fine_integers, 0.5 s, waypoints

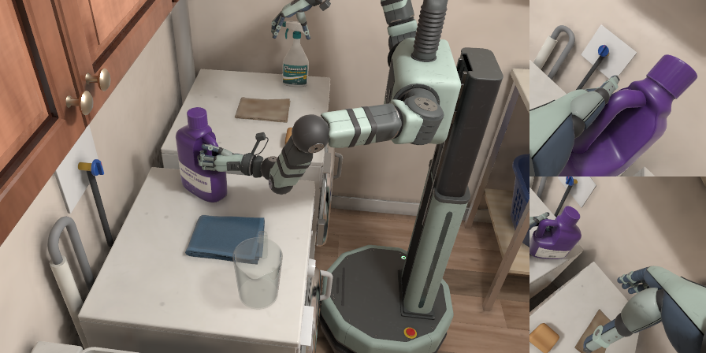R 429 -76 427, 0 0 -100, 100 0 0, 81, tips 13 -10 103, 18 89 104, 3 90 105, -11 90 102. L 635 164 171, 69 -73 -1, -73 -69 1, 0, tips 54 -80 67, 20 -68 88, 4 -75 93, -11 -66 89. Camera 307 1347 1068, 11 -76 -64, -99 -14 0
42879,-7640,42718,-22218,-22210,38,8060,1251,-1033,10330,1776,8897,10428,329,8961,10529,-1056,8988,10219,63457,16369,17060,17480,-7436,17312,0,5391,-8033,6699,1950,-6771,8786,405,-7453,9334,-1126,-6591,8873

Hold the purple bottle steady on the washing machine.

42930,-7707,42765,-22211,-22216,31,8060,1251,-1033,10330,1776,8897,10428,329,8961,10529,-1056,8988,10219,61560,15626,17892,16151,-7831,16645,0,5421,-8075,6702,1955,-6786,8790,401,-7205,9418,-1111,-6587,8890
